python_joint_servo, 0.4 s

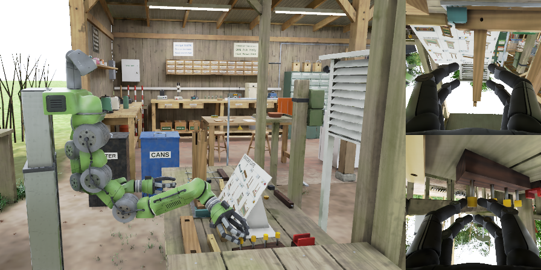R joints 23 4 26 82 117 78 112, 559 -563 794, 35 -80 -49, 91 40 0, 17, tips 18 -18 146, 18 15 147, -18 9 147, -18 -9 147. L joints -58 -30 24 108 89 52 148, 450 -75 844, 96 -26 0, 26 96 0, 52, tips 19 34 146, 18 -34 146, -18 -34 146, -18 34 146. Torso joints 545. Base. Camera 1 -1515 1364, 38 91 -18, 92 -38 1
right.servo_j([0.401, 0.064, 0.461, 1.434, 2.047, 1.363, 1.953])
right.gripper.move(0.017)
right.move_thumb(0.018, -0.018, 0.146)
right.move_index(0.018, 0.015, 0.147)
right.move_middle(-0.018, 0.009, 0.147)
right.move_ring(-0.018, -0.009, 0.147)
left.servo_j([-1.020, -0.519, 0.421, 1.888, 1.560, 0.909, 2.582])
left.gripper.move(0.052)
left.move_thumb(0.019, 0.034, 0.146)
left.move_index(0.018, -0.034, 0.146)
left.move_middle(-0.018, -0.034, 0.146)
left.move_ring(-0.018, 0.034, 0.146)
torso.move(0.545)
base.move(0.000, 0.000, 0.000)

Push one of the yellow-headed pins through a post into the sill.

right.gripper.move(0.000)
right.move_thumb(0.018, -0.007, 0.143)
right.move_index(0.018, -0.001, 0.141)
right.move_middle(-0.018, -0.006, 0.140)
right.move_ring(-0.018, 0.007, 0.140)
left.gripper.move(0.053)
left.move_index(0.018, -0.035, 0.146)
left.move_middle(-0.018, -0.035, 0.146)
